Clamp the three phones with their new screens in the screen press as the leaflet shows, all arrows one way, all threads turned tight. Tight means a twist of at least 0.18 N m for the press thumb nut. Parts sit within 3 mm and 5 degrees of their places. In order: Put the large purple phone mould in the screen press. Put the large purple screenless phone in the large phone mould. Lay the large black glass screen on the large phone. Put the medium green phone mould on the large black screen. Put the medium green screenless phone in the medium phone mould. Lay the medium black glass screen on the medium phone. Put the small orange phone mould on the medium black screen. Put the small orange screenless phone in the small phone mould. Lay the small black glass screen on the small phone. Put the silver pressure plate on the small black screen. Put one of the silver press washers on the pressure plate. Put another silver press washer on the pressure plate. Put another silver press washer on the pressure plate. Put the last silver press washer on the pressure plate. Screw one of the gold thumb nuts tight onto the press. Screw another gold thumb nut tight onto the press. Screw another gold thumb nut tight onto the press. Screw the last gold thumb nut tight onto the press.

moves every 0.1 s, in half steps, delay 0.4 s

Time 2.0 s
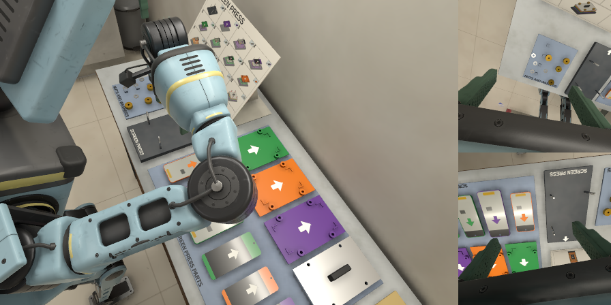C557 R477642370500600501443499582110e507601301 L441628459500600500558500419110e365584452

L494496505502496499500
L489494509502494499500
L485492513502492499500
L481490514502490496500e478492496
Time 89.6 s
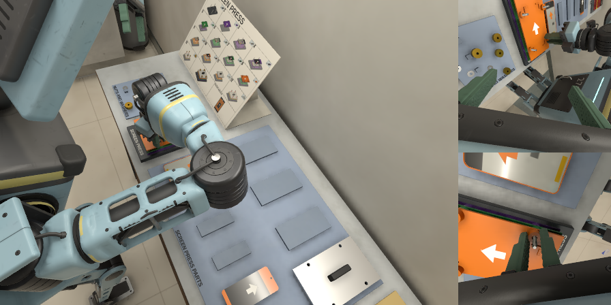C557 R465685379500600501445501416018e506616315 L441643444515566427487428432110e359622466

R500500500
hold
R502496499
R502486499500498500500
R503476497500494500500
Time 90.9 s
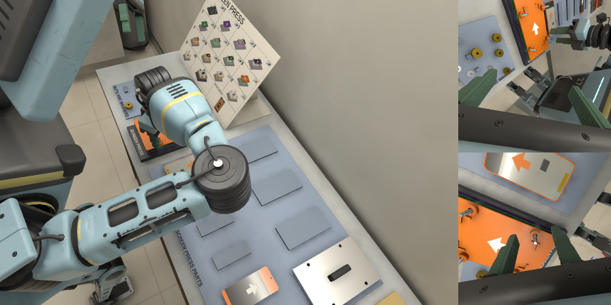C557 R469678376500600501462501408065e507613310 L441643444516566427487428432110e359622466

R529508482500462500500
R529508482500462500500
R528508481500462500500
R528508481500462500500e507500472
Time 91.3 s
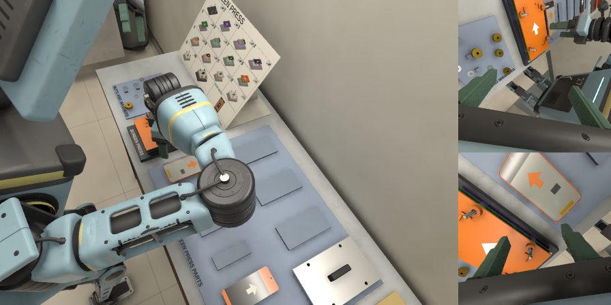C557 R474679372500600501489501401078e510615304 L441643444516566427487428432110e359622466

R528508481500464500500e504500475
R527506482499464498500
R525506483500464500500
R522506486500470500500
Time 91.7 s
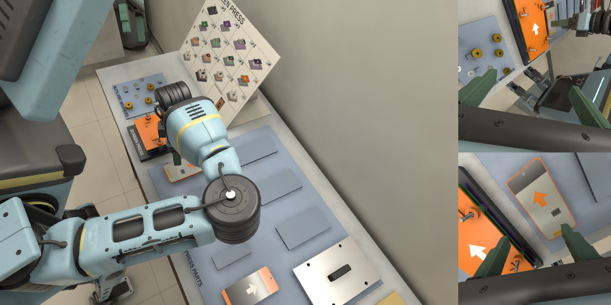C557 R481681368500600501517501402078e512617298 L441643444516566427487428432110e359622466

R516504491500480500500
R509502495500490500500
R503502497500496500500
hold
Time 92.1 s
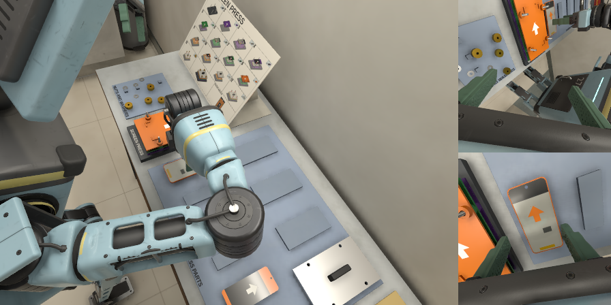C557 R486683365500600500542500409078e513618293 L441643444516566427487428432110e359622466

R500500500
hold
R500504500
R498512501
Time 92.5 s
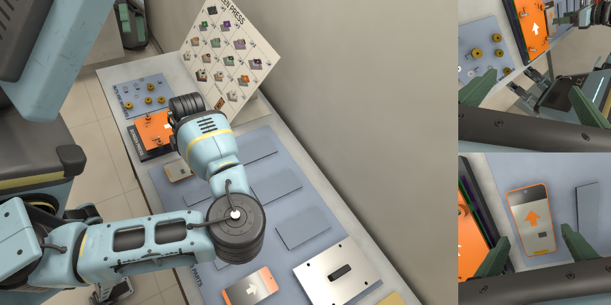C557 R487683364500600500546500411078e513619292 L441643444516566427487428432110e359622466

R498524501
R498536501
R500540500502500499500
R500534500
R499524498
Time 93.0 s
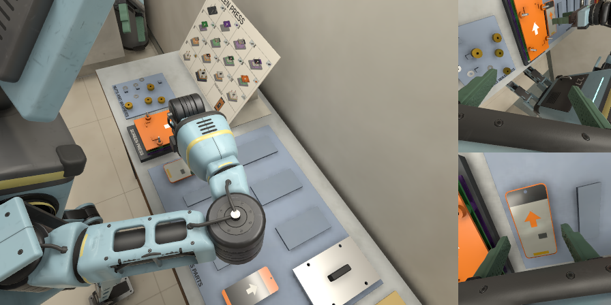C557 R487686364500600500546500411078e513620292 L441643444516566427487428432110e359622466

R500514500
R500506500
hold
R500500500500500500497
